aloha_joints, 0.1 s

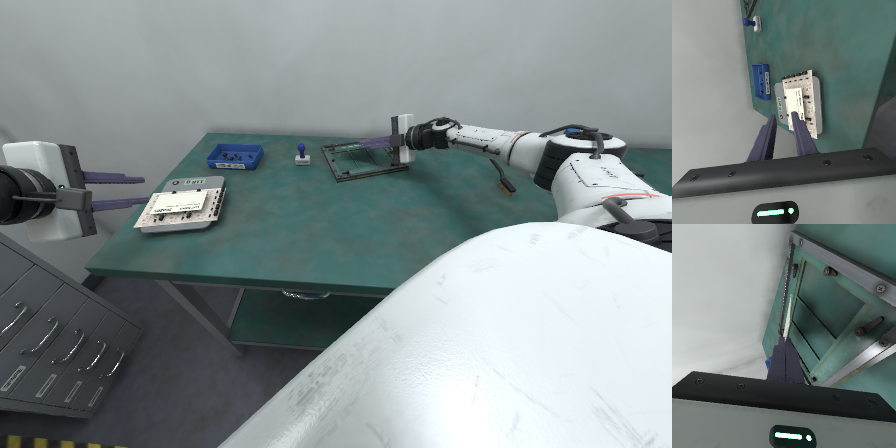R joints 47 74 -62 57 -22 30 26, 625 -602 64, 89 19 -41, -45 21 -87, 0. L joints 59 16 -42 86 47 -69 100, 666 1 165, 60 -51 -61, -52 33 -79, 28. Torso joints 398. Camera 131 -52 467, 52 -45 -73, -65 -76 0
[1.033, 0.280, -0.733, 1.506, 0.819, -1.196, 1.754, 0.22, 0.827, 1.291, -1.079, 0.991, -0.378, 0.529, 0.445, 0.00, 0.398]

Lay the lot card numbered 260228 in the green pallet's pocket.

[1.033, 0.279, -0.733, 1.505, 0.820, -1.195, 1.753, 0.22, 0.796, 1.243, -1.053, 0.909, -0.349, 0.558, 0.382, 0.00, 0.398]
